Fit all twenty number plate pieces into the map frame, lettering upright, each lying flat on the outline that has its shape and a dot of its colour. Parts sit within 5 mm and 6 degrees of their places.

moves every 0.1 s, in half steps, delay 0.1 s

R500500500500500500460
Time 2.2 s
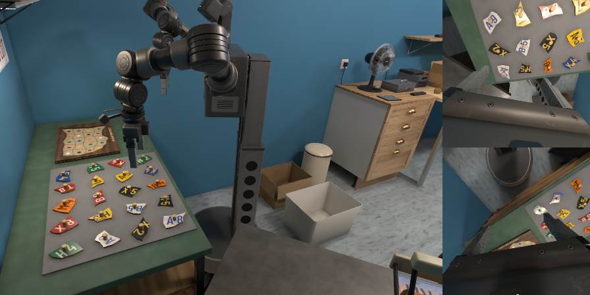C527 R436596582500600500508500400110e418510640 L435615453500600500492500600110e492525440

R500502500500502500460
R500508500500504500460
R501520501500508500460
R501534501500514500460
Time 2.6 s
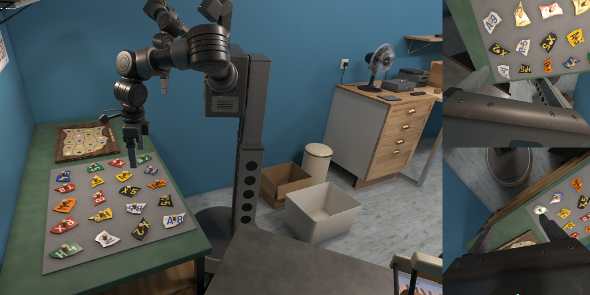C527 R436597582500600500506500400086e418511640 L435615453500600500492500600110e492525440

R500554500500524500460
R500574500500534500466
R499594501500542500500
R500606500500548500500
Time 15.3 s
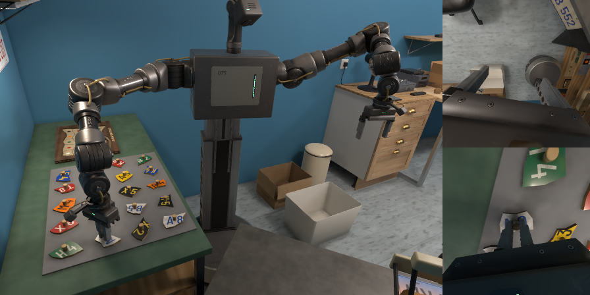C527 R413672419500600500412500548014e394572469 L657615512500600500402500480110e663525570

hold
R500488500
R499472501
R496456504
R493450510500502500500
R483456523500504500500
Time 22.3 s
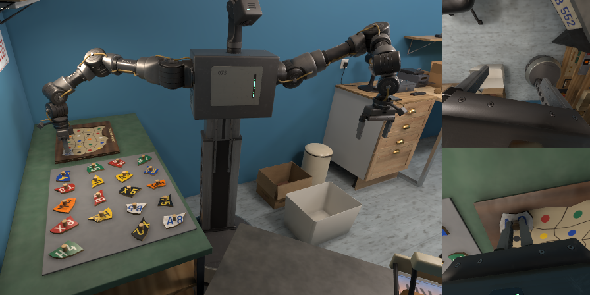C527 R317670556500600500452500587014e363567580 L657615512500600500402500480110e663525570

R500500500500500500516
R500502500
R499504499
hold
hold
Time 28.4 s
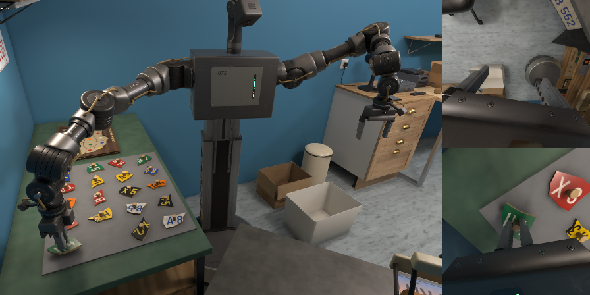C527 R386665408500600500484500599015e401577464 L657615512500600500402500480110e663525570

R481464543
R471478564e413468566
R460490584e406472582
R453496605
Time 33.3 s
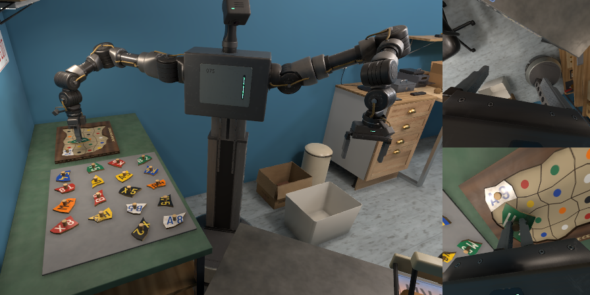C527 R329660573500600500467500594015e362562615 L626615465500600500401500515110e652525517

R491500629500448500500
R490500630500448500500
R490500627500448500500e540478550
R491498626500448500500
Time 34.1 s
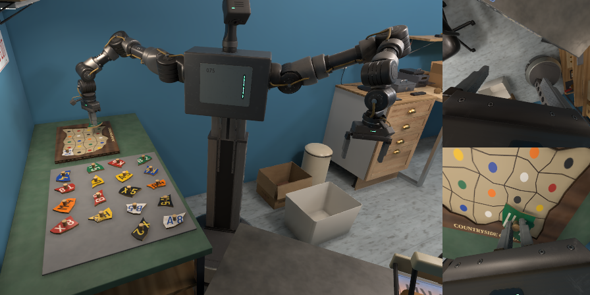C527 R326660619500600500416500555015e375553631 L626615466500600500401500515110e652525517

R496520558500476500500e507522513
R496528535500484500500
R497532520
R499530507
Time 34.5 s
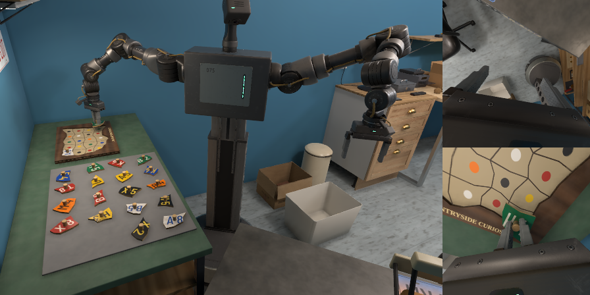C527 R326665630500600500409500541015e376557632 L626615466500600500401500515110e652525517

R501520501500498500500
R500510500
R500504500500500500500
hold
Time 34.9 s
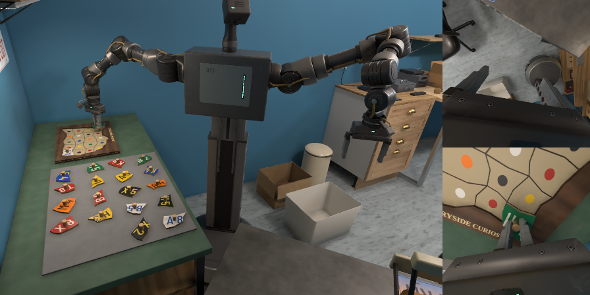C527 R326668630500600500408500540015e375559632 L626615465500600500401500515110e652525517

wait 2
R500500497
R500502497
R500508497
R500512500
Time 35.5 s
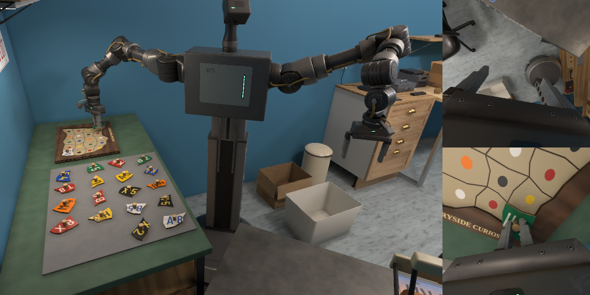C527 R326668630500600500408500540015e375559632 L626615465500600500401500515110e652525517

R501512504
R503510506
hold
R501500501
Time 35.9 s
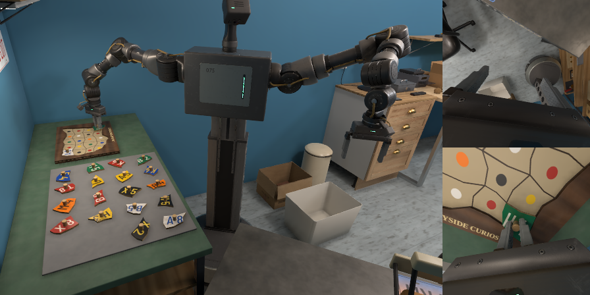C527 R326671631500600500408500540015e375561632 L626615465500600500401500515110e652525517

hold
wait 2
R500500500500498500515
hold
R500500500500500500500
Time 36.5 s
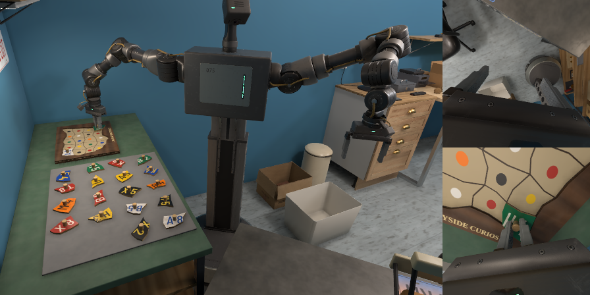C527 R326671631500600500408500539015e375561632 L626615465500600500401500515110e652525517

hold
hold
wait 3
R500492500
R501482499
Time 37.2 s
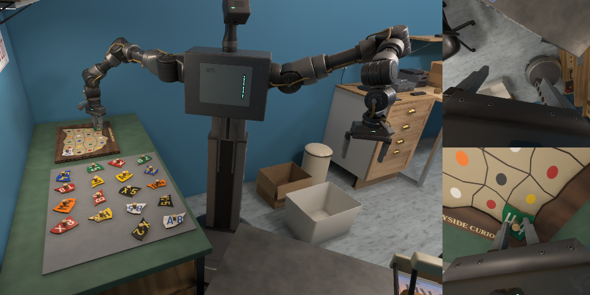C527 R326671631500600500408500540030e375561632 L626615465500600500401500515110e652525517

R503472497500502500500
R506468489500506500500
R511470474500512500500
R517478457500518500500e513486510
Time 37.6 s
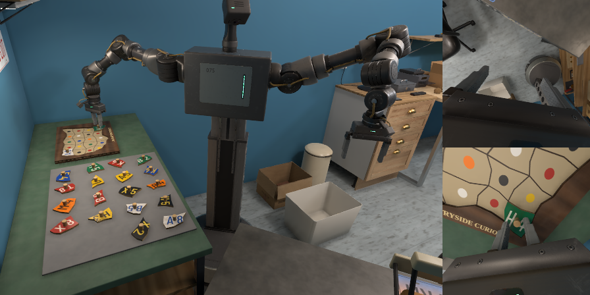C527 R326666630500600500409500541030e376557633 L626615465500600500401500515110e652525517

R523488436500528500500e510500510
R532494416500538500500e506506506
R537496399500548500500e500514503
R543500385499552499500
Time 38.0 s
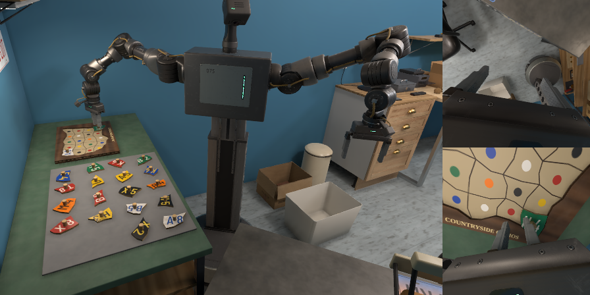C527 R331663618499600500418499558030e378556634 L626615465500600500401500515110e652525517

R544500378499554499500
R547502375500556500500
R547500375500558500500e466530464
R548500374499560499500
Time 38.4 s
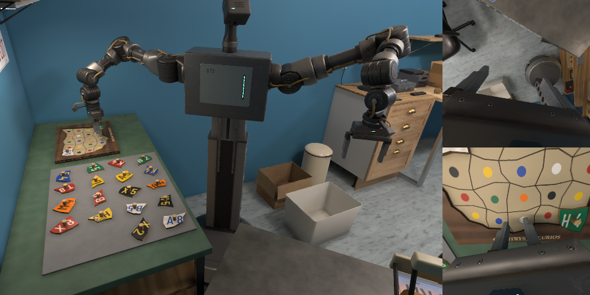C527 R341663591499600500449499586030e373561629 L626615465500600500401500515110e652525517

R548500374499560499500
R550500375501558499500
R548500374501558499500e442524407
R548500374500558500500e447524403
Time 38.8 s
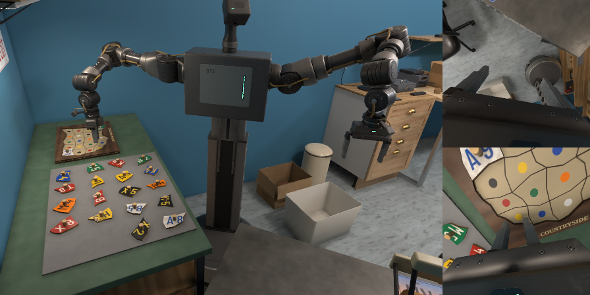C527 R349663568500600500483500598030e365565619 L626615466500600500401500515110e652525517

R548500374500560500500
R547500378500558500500
R548500374499558499500
R547500375499558499500
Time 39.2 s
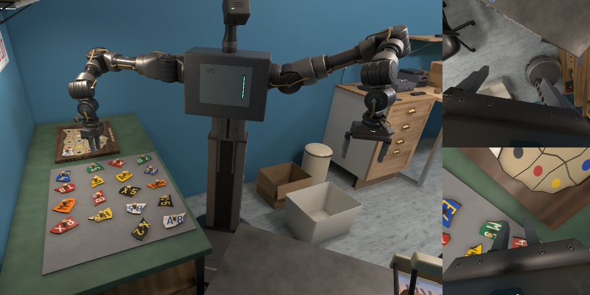C527 R358663543500600501523500597030e354569597 L626615466500600500401500515110e652525517

R547500375500558500500
R545502382500556500500
R543504391500550500500
R536506406500544500500e505502395
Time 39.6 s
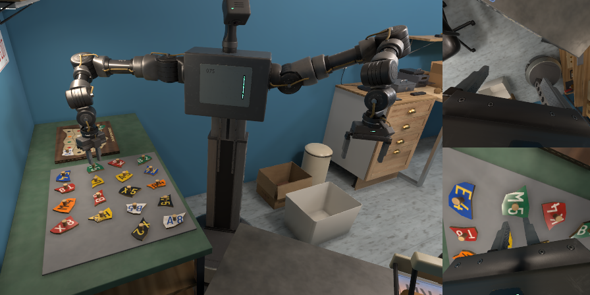C527 R368663515500600500562500578030e349571564 L626615465500600500401500515110e652525517

R529510425500536500500
R521510445499526501500
R514510466499516499500
R507506482499510499500
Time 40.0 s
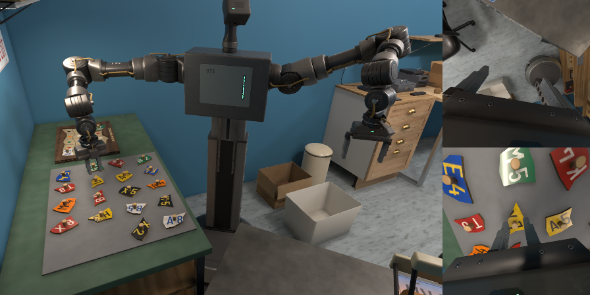C527 R374665501500600501578500562030e351571550 L626615465500600500401500515110e652525517

R501504493
hold
R500500500
hold
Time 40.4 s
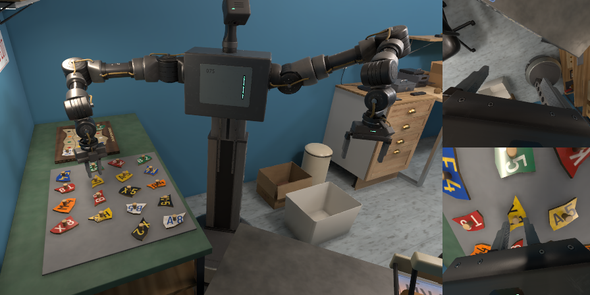C527 R374666499500600500580500559030e351572549 L626615465500600500401500515110e652525517

hold
R500512500
R500526500
R497534500
R499530499500500500480
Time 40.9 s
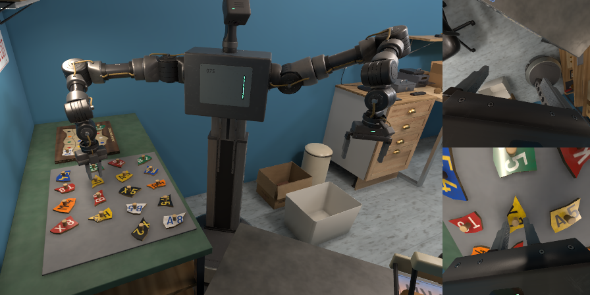C527 R374669499500600500580500559030e351573548 L626615465500600500401500515110e652525517

R500520500
hold
R500502500
R500500500
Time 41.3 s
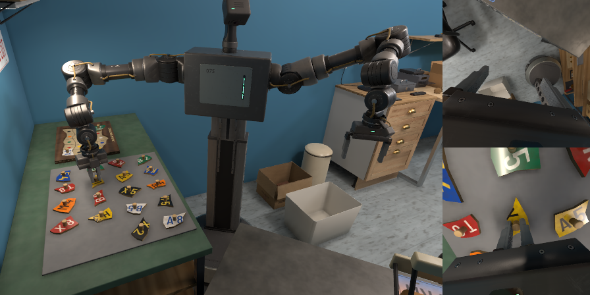C527 R374672499500600500580500559015e352574547 L626615465500600500401500515110e652525517

hold
hold
R500500500500500500495
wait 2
R500486500
R500470500
R499454504500496500500
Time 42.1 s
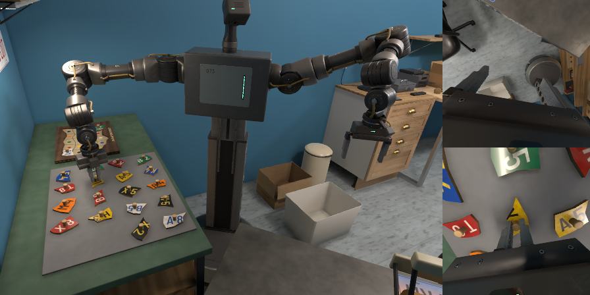C527 R374671499500600500580500559014e351573548 L626615465500600500401500515110e652525517

R497450509500492500500
R496454516500486500500
R492466523500476500500
R488478535500464500500
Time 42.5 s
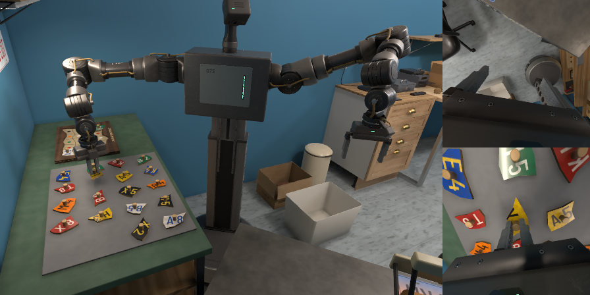C527 R374662500500600500577500563014e351571551 L626615465500600500401500515110e652525517

R482488547500452500500
R478496560500442500500
R478500565500436500500
R477500570500432500500
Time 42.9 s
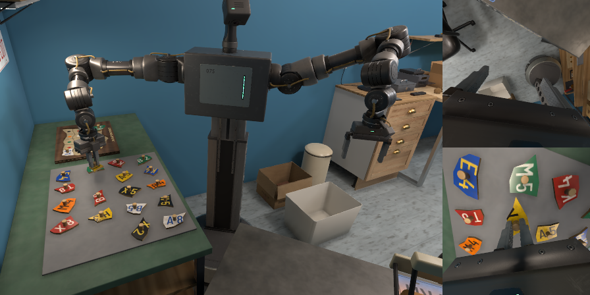C527 R370660511500600500549500587014e349570565 L626615465500600500401500515110e652525517

R474500570501430501500
R474500570501428501500
R474500570500428500500
R475500571500428500500e512500582
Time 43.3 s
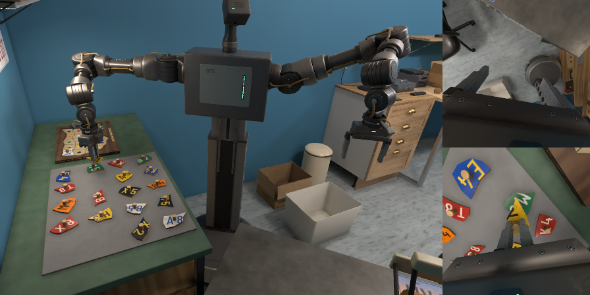C527 R366660523500600500508500600014e350570577 L626615465500600500401500515110e652525517

R474500572500428500500e518500582
R474500572500428500500e519494578
R475498571500428500500e518482573
R475500571500426500500e522472566 Le501500499
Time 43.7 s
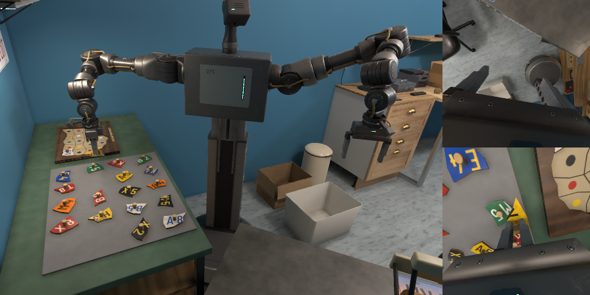C527 R360659539500600500453500588014e354568597 L626615465500600500401500515110e652525517

R474500570500428500500e523472565
R472498571500428500500e528482566
R474498570500428500500
R475500571500428500500
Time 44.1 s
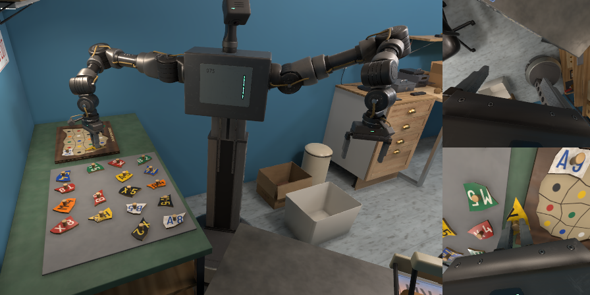C527 R355659554500600500416500555014e359564610 L626615465500600500401500515110e652526518

R477500567500430500500
R478502562500436500500e527490546
R481504554500444500500
R485512541500456500500
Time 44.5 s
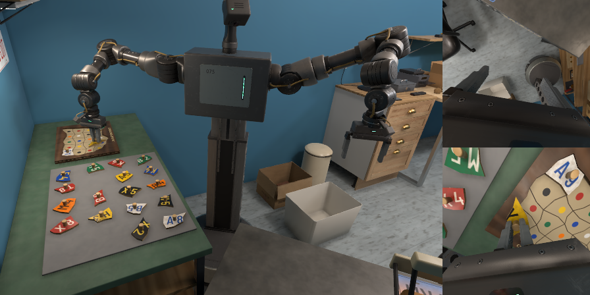C527 R350660567500600500401500511014e365561619 L626615465500600500401500515110e652525517

R489522531500468500500
R493528521500480500500
R496532510500488500500
R499528504
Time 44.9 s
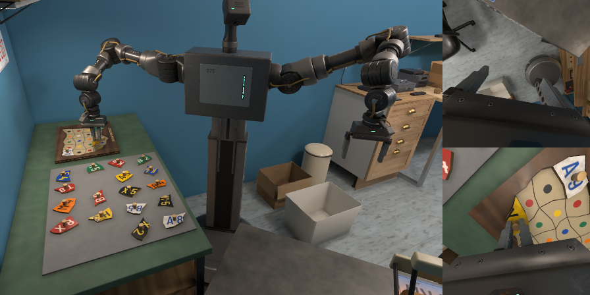C527 R348663573500600500400500492014e366561621 L626615465500600500401500515110e652525517

R499520501
R500510500
hold
hold
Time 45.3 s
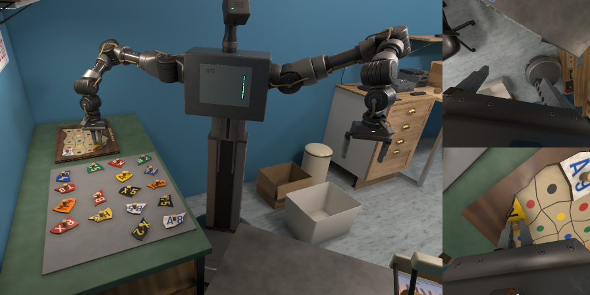C527 R348668573500600500401500489014e365562619 L626615465500600500401500515110e652525517

hold
R500502500
R501504499500498500500
R501508499
R503510500
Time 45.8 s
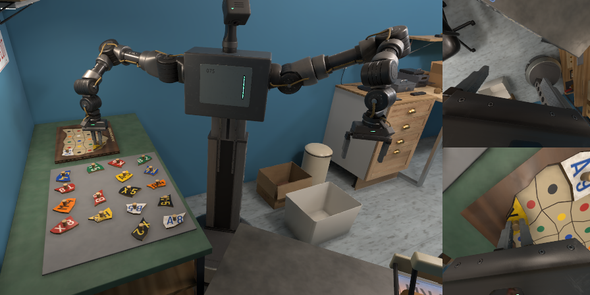C527 R348669573500600500401500489014e364562619 L626615465500600500401500515110e652525517

R501512501
R503510500
hold
hold
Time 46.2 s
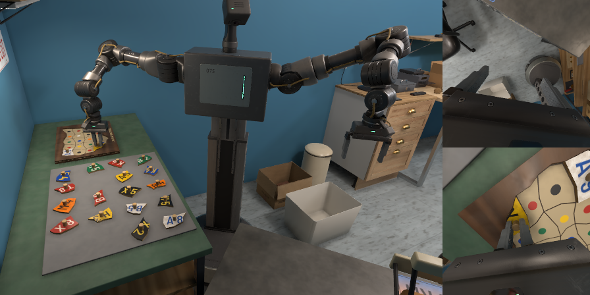C527 R349671573500600500401500488014e364563618 L626615465500600500401500515110e652525517

hold
R500500500500500500516
hold
hold
hold
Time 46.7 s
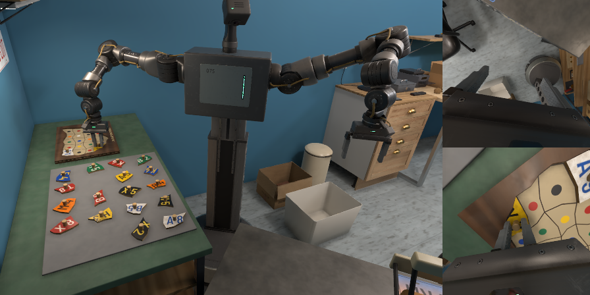C527 R349671573500600500401500489030e364563618 L626615465500600500401500515110e652525517

hold
hold
R500490500
R501480499e506500508
R504472496500502500500
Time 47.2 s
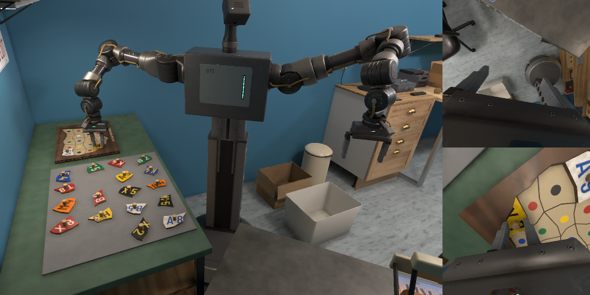C527 R349670573500600500401500488030e364563618 L626615465500600500401500515110e652525517

R506468489500504500500
R510472476500510500500
R515478459500516500500
R523488439500524500500
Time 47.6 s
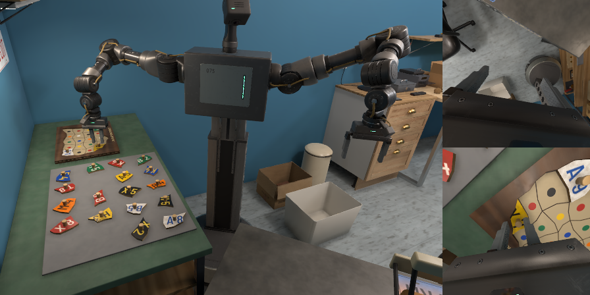C527 R350664570500600500400500493030e365561619 L626615466500600500401500515110e652525517

R530494420500532500500
R539498403500538500500
R541498392500542500500e458528406
R545500385500546500500
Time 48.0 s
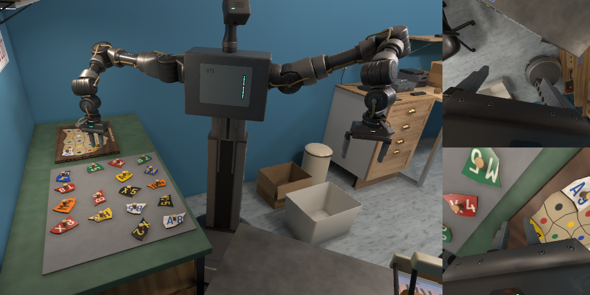C527 R356663553500600500401500516030e359563608 L626615466500600500401500515110e652525517

R547500381500548500500
R547500381500548500500
R545500382500548500500
R547500381500548500500
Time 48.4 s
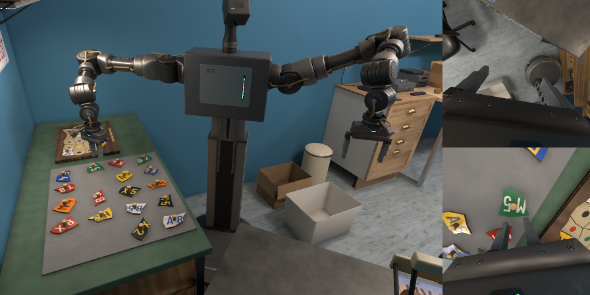C527 R366663526500600500414500551030e350570579 L626615465500600500401500515110e652525517

R548500379500548500500
R547500384500548500500e506508371
R547500381500548500500e517508368
R545498382500548500500e524504375
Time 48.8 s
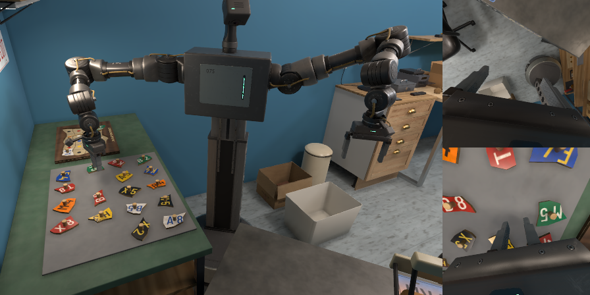C527 R375663505500600500432500574030e350572558 L626615465500600500401500515110e652525517

R547502389500546500500e531506382
R540504399499542501500e534498396
R536508409499536501500e536498409
R528510429500528500500
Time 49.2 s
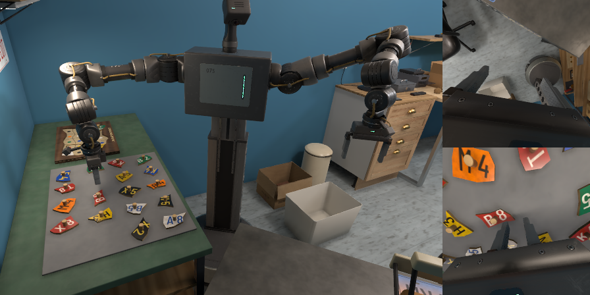C527 R383663483500600500458500591030e355573534 L626615465500600500401500515110e652525517

R521510447500520500500
R512508467499514499500
R507506482497508500500
R501504493
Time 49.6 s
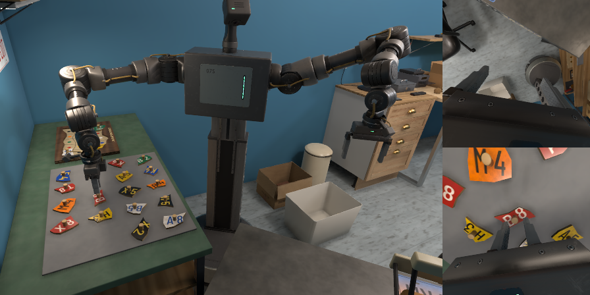C527 R387665473500600500471500596030e361574522 L626615465500600500401500515110e652525517

hold
hold
hold
R500512503
R500526503
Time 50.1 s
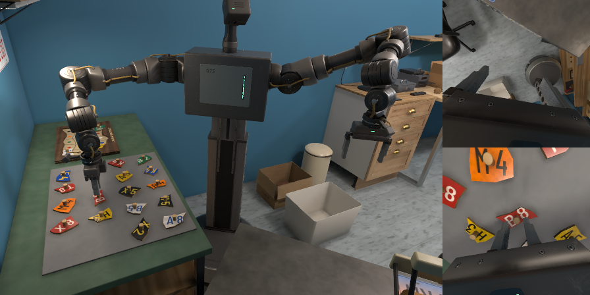C527 R387666472500600500471500596030e361574522 L626615465500600500401500515110e652525517

R499534501
R499532499500500500479
R500522500
hold
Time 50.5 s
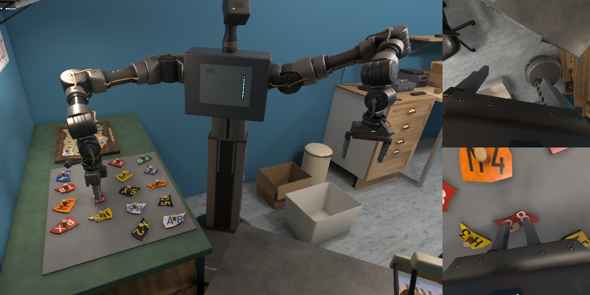C527 R387672472500600500471500596030e362577521 L626615465500600500401500515110e652525517

R500502500
hold
R500500500
R500500500500500500495
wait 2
